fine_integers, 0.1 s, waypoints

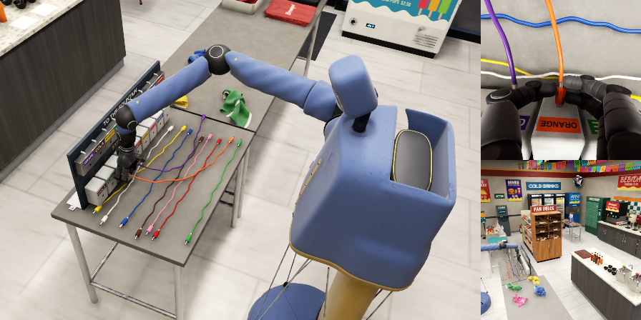R 929 -90 52, 7 0 -100, 3 100 0, 8, tips 0 -17 157, 15 12 159, -15 16 160. Base. Camera 150 1082 1547, 16 -69 -71, -95 -30 8
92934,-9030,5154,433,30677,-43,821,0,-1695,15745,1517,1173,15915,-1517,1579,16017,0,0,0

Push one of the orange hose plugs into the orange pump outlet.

93497,-9097,5226,305,30592,-115,0,0,604,14226,1517,-801,14772,-1517,-369,14808,-57,49,7
